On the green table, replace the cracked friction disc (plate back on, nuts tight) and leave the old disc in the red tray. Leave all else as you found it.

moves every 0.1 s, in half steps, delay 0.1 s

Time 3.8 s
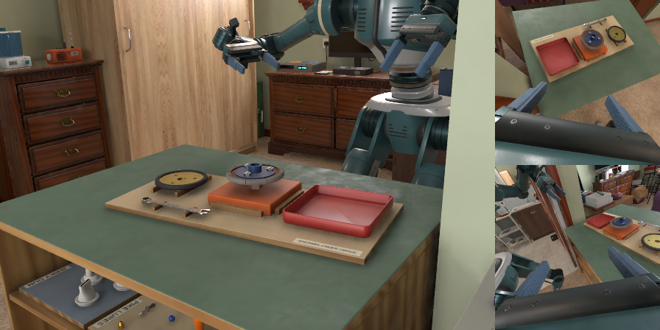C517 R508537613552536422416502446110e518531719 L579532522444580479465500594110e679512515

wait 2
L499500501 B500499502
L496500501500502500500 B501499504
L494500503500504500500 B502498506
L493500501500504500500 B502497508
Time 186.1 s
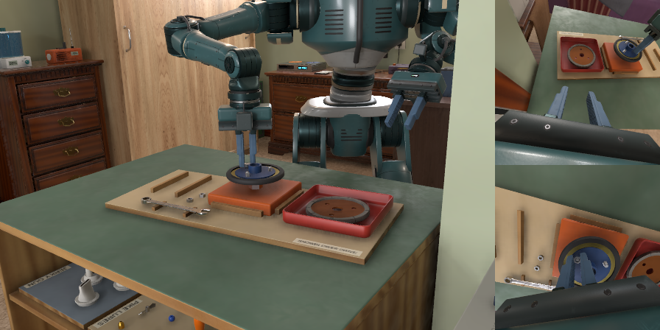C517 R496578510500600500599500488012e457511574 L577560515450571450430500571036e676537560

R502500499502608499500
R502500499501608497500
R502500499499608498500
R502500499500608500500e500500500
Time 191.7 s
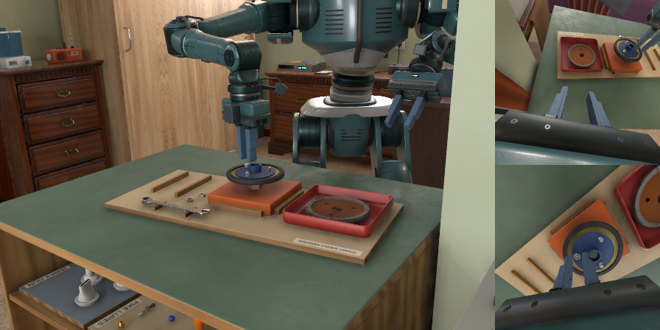C517 R496575510500600500568500427018e457511574 L577560515450571450430500571036e676537560

R500500500498390501500
R500508500500406500500
R500522500500436500500
R500524500500466500500
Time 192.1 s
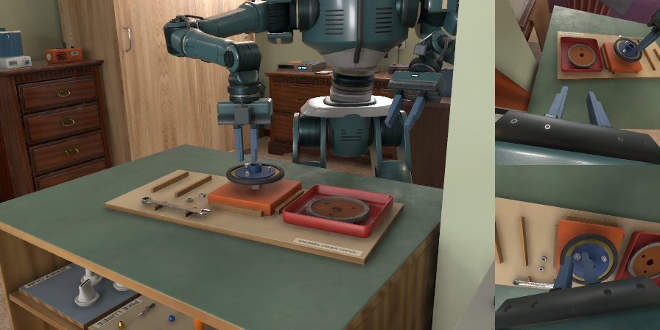C517 R496576510500600500600500491018e457511574 L577560515450571450430500571036e676537560

R500512500500486500500
hold
hold
R500500500500502500489
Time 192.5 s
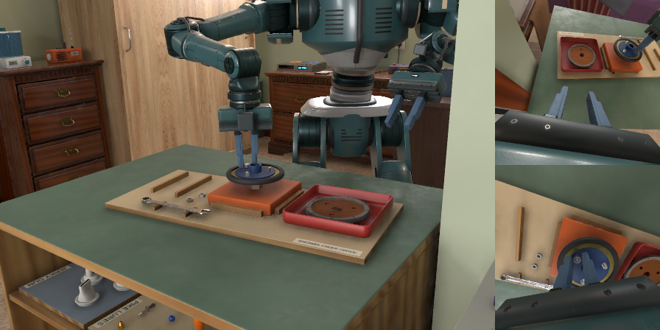C517 R496578510500600500600500502018e457512574 L577560515450571450430500571036e676537560

hold
hold
hold
R503500501500524500500
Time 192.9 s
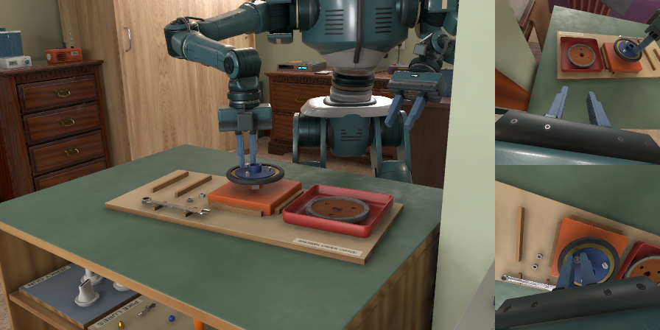C517 R496578510500600500600500501012e457512574 L577560515450571450430500571036e676537560

R503500501500566500500
R503500501500596500500e500500500
R503500501502606499500
R503500501502608499500
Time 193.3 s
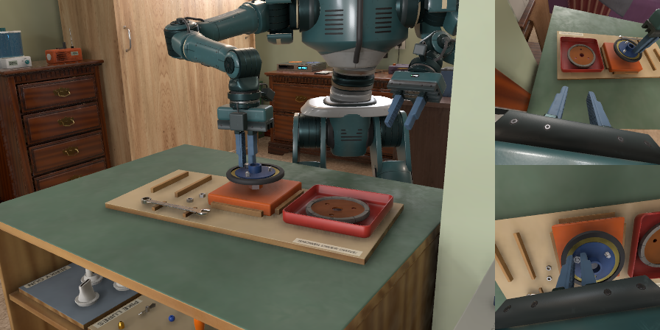C517 R496578510500600500588500452012e457512574 L577560515450571450430500571036e676537560

R503500501502610499500
R503500501500608500500
R503500501500608500500
R503500501501608497500
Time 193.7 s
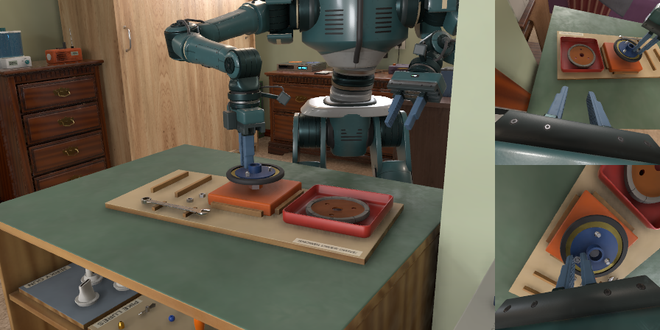C517 R496578510499600500526500403012e457513574 L577560515450571450430500571036e676537560

R502500499501610497500
R502500499502608499500e502500496
R502500499500608500500
R502500499500608500500
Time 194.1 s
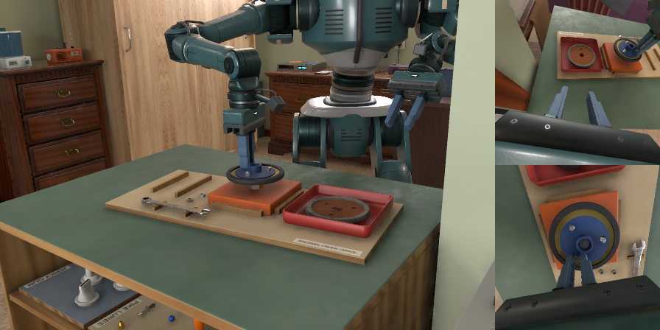C517 R496578511500600500448500415012e457514574 L577560515450571450430500571036e676537560

R502500499500608500500
R502500499500608500500
R502500499500608500500
R502500499500608500500
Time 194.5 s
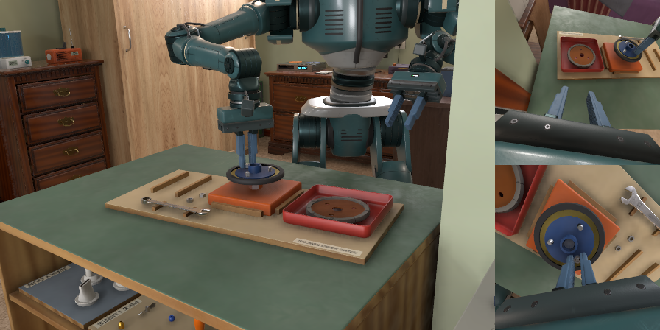C517 R496578511500600500402500479012e457516575 L577560515450571450430500571036e676537560

R502500499500608500500
R502500499500608500500
R502500499500608500500
R500500500500608500500
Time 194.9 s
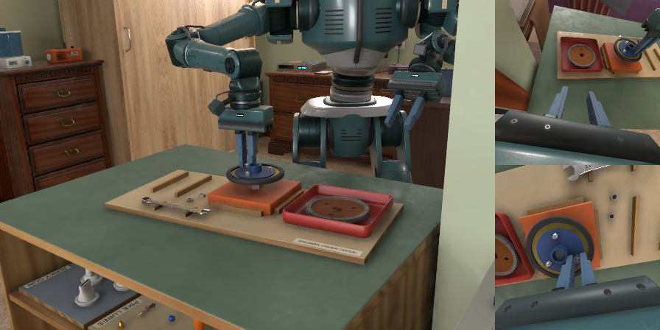C517 R496578511500600500417500555012e458518575 L577560515450571450430500571036e676537560

R500500500501608497500
R500500500501608497500e500502500
R500500500500608500500
R500500500501608502500
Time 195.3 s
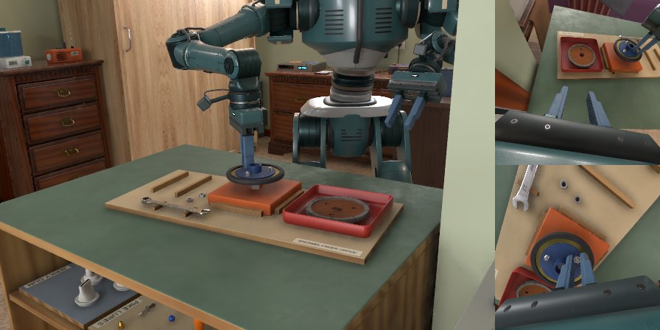C517 R496578510500600500483500598012e458519575 L577560515450571450430500571036e676537560

R500500500502608499500
R500500500502584499500
R500500500500540500500
R500500500500510500500
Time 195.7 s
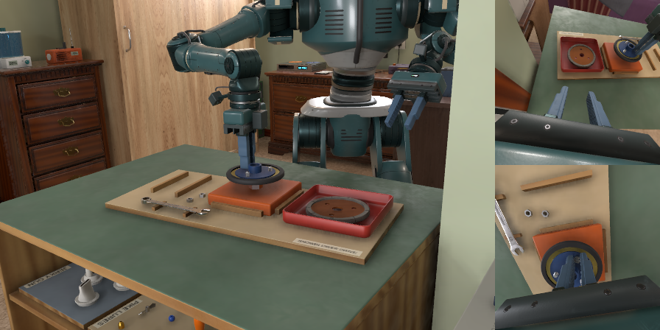C517 R496578510500600500548500588012e458521576 L577560515450571450430500571036e676537560

hold
hold
R500500500500500500510
R500500500500500500506
hold
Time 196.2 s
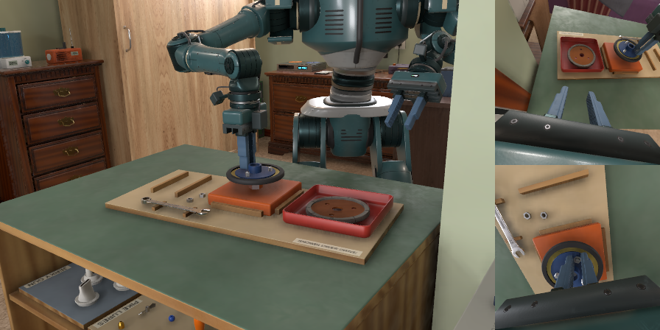C517 R496578510500600500549500587019e458521576 L577560515450571450430500571036e676537560

hold
hold
hold
hold
hold
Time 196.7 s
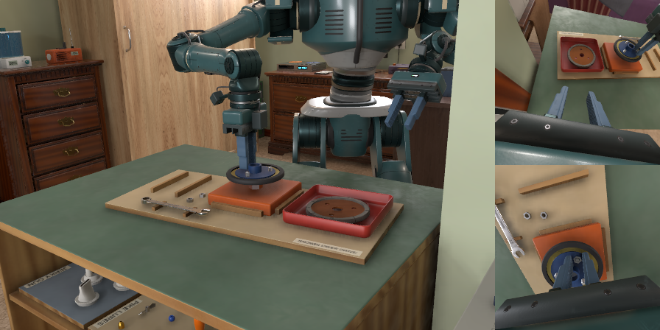C517 R496578510500600500549500587018e458521576 L577560515450571450430500571036e676537560

R500492500500492500500
R500478500500478500500
R500474500500452500500
R500486500500420500500
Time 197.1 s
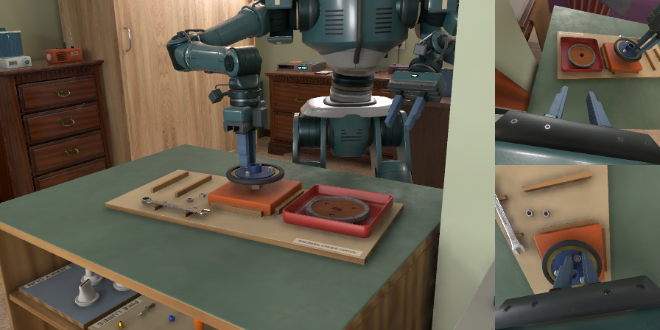C517 R496576510500600500542500591018e458520576 L577560515450571450430500571036e676537560

R500498500500398500500
R500502500500390500500
R500500500498388501500
R500500500498388501500
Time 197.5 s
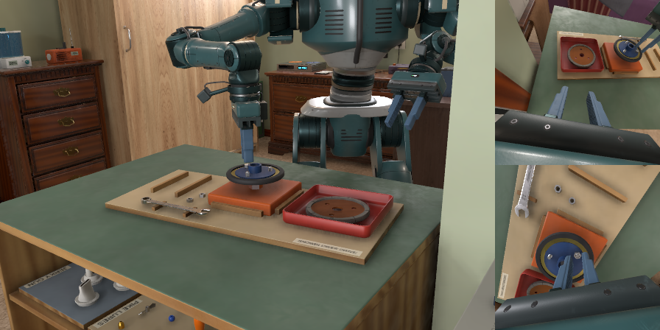C517 R496575510500600500474500597018e458518575 L577560515450571450430500571036e676537560

R500498500500388500500
R500500500500390500500
R500500500500390500500
R500500500498390501500e497486499
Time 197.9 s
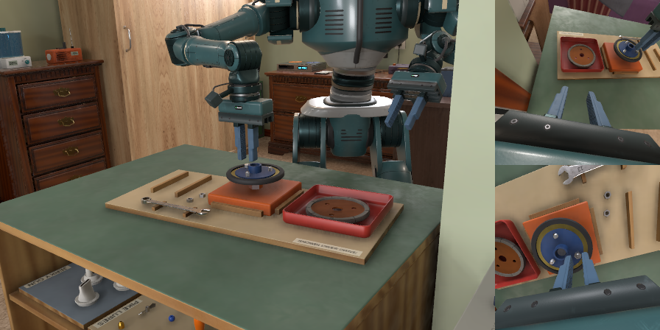C517 R496575510500600500411500546018e458517575 L577560515450571450430500571036e676537560

R500500500497390499500
R500500500500388500500
R500500500500388500500
R502500499500388500500
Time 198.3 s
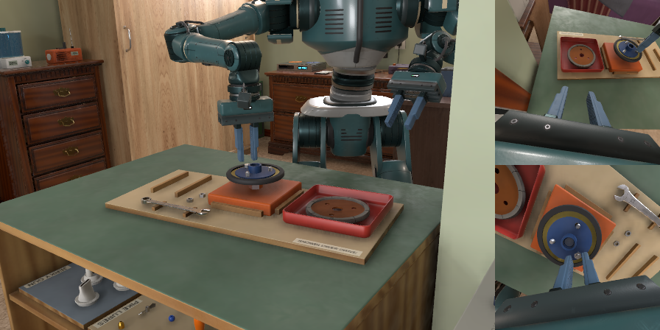C517 R496575511500600500406500466018e457514575 L577560515450571450430500571036e676537560

R500500500500390500500
R500500500500390500500
R500500500500388500500
R500500500499388498500
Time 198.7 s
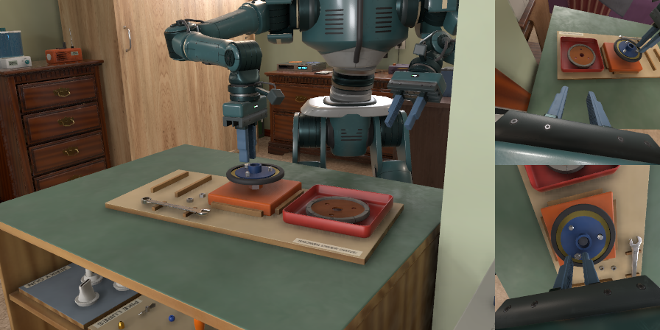C517 R496575510500600500462500408018e457513574 L577560515450571450430500571036e676537560

R500500500499388498500
R500500500498388501500
R500500500498390501500
R500500500500390500500
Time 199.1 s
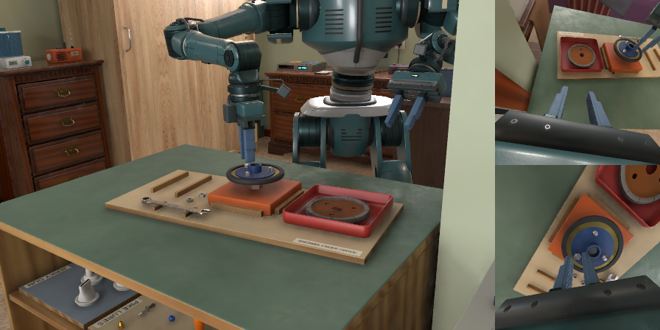C517 R496575510500600500543500410018e457512574 L577560515450571450430500571036e676537560

R500500500500390500500
R500500500498388501500e497486499
R500508500498406501500
R500520500500438500500
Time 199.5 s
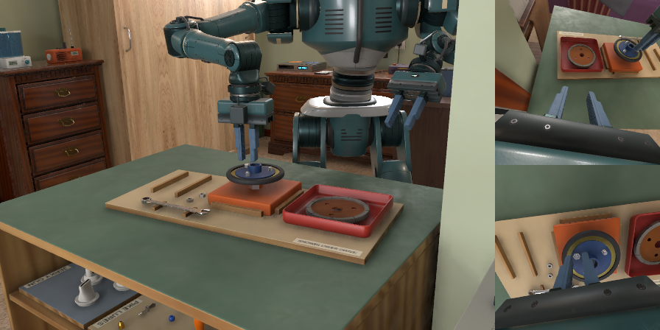C517 R496575510500600500596500471018e457511574 L577560515450571450430500571036e676537560

R500524500500466500500
R500514500500486500500
hold
hold
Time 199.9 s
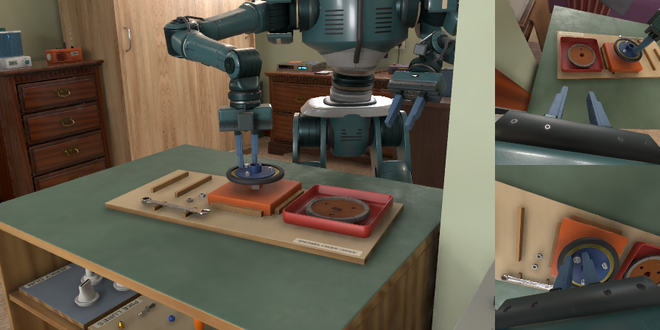C517 R496578510500600500600500502018e457512574 L577560515450571450430500571036e676537560

R500500500500500500489
hold
hold
hold
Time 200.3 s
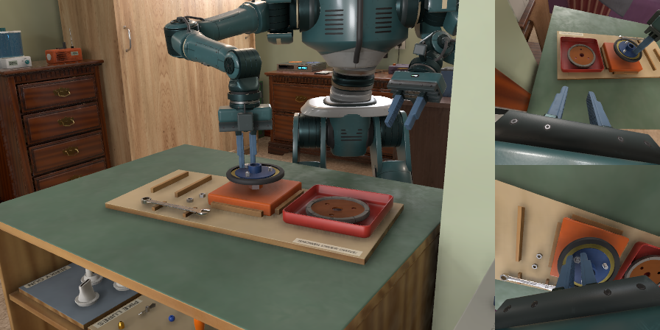C517 R496578510500600500600500502013e457512574 L577560515450571450430500571036e676537560

R502500499500524500500
R502500499502568499500
R502500499502598499500
R502500499500606500500
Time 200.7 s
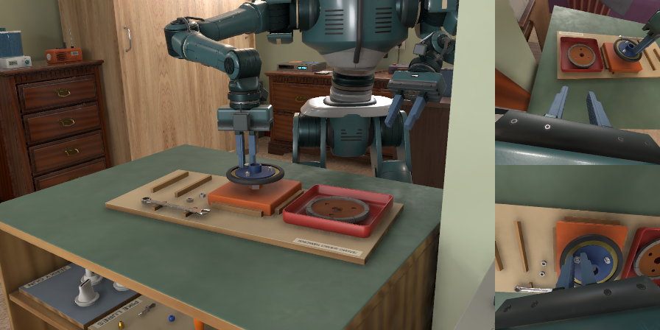C517 R496579510500600500595500469012e457512574 L577560515450571450430500571036e676537560

R502500499500608500500
R502500499500608500500
R502500499500608500500
R502500499502608499500
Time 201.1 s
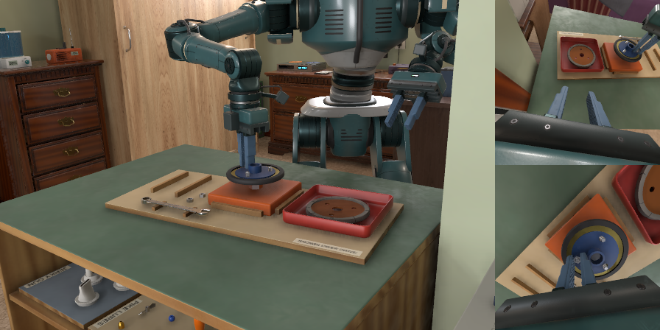C517 R496579510500600500544500410012e457513574 L577560515450571450430500571036e676537560

R502500499501608497500
R502500499500608500500
R502500499500608500500
R502500499500608500500
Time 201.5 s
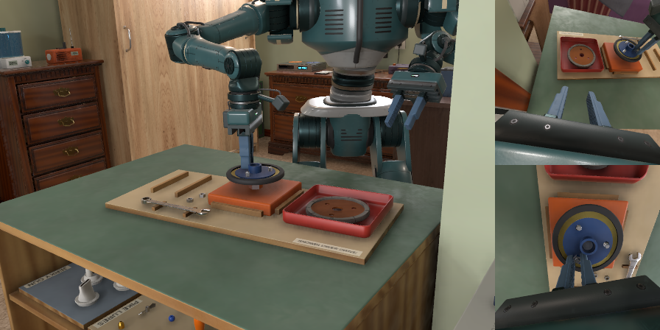C517 R496579510500600500466500406012e457515574 L577560515450571450430500571036e676537560

R502500499500608500500
R502500499500608500500e500500500
R502500499500608500500
R502500499499608498500
